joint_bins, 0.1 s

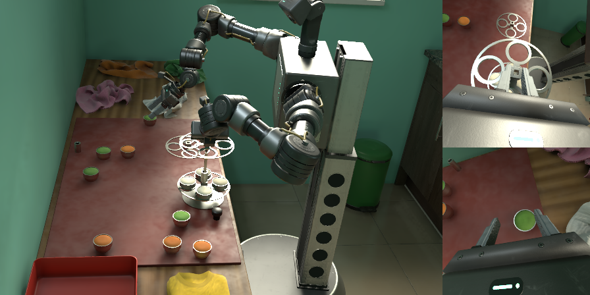R joints 101 29 -117 115 -51 -44 -22, 609 -168 79, 70 12 -71, 16 -99 0, 73. L joints 132 84 -113 133 -56 37 -106, 364 304 236, 8 -70 -71, -99 -11 0, 22. Torso joints 661. Base. Camera 321 1813 1083, 0 -87 -50, -100 -4 8

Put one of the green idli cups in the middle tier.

127 129 128 127 129 128 127 168 128 128 128 128 128 128 128 29 128 128 128 128
